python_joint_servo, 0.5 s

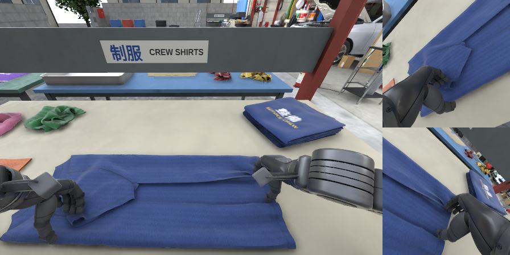R joints 84 61 -61 138 -124 93 -111, 445 -205 830, 0 0 -100, 100 1 0, 56, tips 15 11 124, 21 82 125, 4 82 125, -13 82 122, -28 85 109. L joints 85 81 -54 140 87 -95 58, 345 286 845, -34 0 -94, -94 -1 34, 55, tips 15 -12 125, 21 -82 126, 4 -82 125, -12 -83 122, -28 -85 109. Torso joints 136. Base. Head 0 24. Camera 208 0 1221, 79 0 -61, 0 -100 0
right.servo_j([1.459, 1.056, -1.067, 2.414, -2.166, 1.622, -1.932])
right.gripper.move(0.056)
right.move_thumb(0.015, 0.011, 0.124)
right.move_index(0.021, 0.082, 0.125)
right.move_middle(0.004, 0.082, 0.125)
right.move_ring(-0.013, 0.082, 0.122)
right.move_little(-0.028, 0.085, 0.109)
left.servo_j([1.492, 1.409, -0.946, 2.445, 1.518, -1.651, 1.011])
left.gripper.move(0.055)
left.move_thumb(0.015, -0.012, 0.125)
left.move_index(0.021, -0.082, 0.126)
left.move_middle(0.004, -0.082, 0.125)
left.move_ring(-0.012, -0.083, 0.122)
left.move_little(-0.028, -0.085, 0.109)
torso.move(0.136)
base.move(0.000, 0.000, 0.000)
head.move(0.001, 0.419)

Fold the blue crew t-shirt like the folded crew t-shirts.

right.servo_j([1.503, 1.057, -1.032, 2.449, -2.095, 1.674, -1.912])
right.move_thumb(0.015, 0.011, 0.125)
right.move_index(0.021, 0.083, 0.125)
right.move_middle(0.004, 0.082, 0.126)
right.move_little(-0.027, 0.085, 0.109)
left.servo_j([1.530, 1.408, -0.912, 2.431, 1.594, -1.708, 1.002])
left.move_index(0.021, -0.083, 0.126)
left.move_little(-0.027, -0.085, 0.109)
